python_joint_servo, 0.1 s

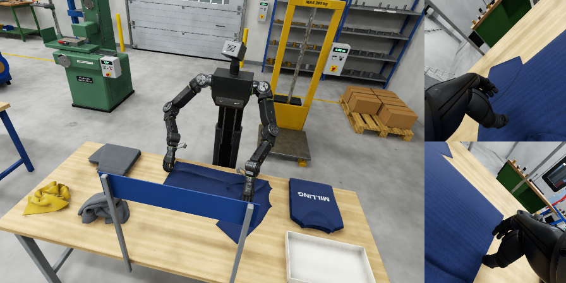R joints 23 44 -39 91 28 -53 35, 549 -282 82, 0 0 -100, 100 1 0, 44, tips 13 11 105, 18 67 106, 3 68 106, -11 68 103, -23 70 92. L joints 52 21 -58 48 36 -43 30, 681 209 82, 0 0 -100, -100 -1 0, 48, tips 13 -9 104, 18 -70 105, 3 -70 105, -10 -70 102, -23 -72 92. Torso joints 872. Base. Camera 1644 151 1155, -80 -13 -58, -21 98 7
right.servo_j([0.400, 0.761, -0.675, 1.581, 0.481, -0.920, 0.606])
right.gripper.move(0.044)
right.move_thumb(0.013, 0.011, 0.105)
right.move_index(0.018, 0.067, 0.106)
right.move_middle(0.003, 0.068, 0.106)
right.move_ring(-0.011, 0.068, 0.103)
right.move_little(-0.023, 0.070, 0.092)
left.servo_j([0.903, 0.373, -1.016, 0.835, 0.625, -0.755, 0.530])
left.gripper.move(0.048)
left.move_thumb(0.013, -0.009, 0.104)
left.move_index(0.018, -0.070, 0.105)
left.move_middle(0.003, -0.070, 0.105)
left.move_ring(-0.010, -0.070, 0.102)
left.move_little(-0.023, -0.072, 0.092)
torso.move(0.872)
base.move(0.000, 0.000, 0.000)

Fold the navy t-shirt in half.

right.servo_j([0.402, 0.758, -0.675, 1.578, 0.480, -0.919, 0.605])
right.move_ring(-0.011, 0.068, 0.102)
left.servo_j([0.904, 0.370, -1.017, 0.828, 0.625, -0.751, 0.528])
base.move(0.002, 0.000, 0.000)
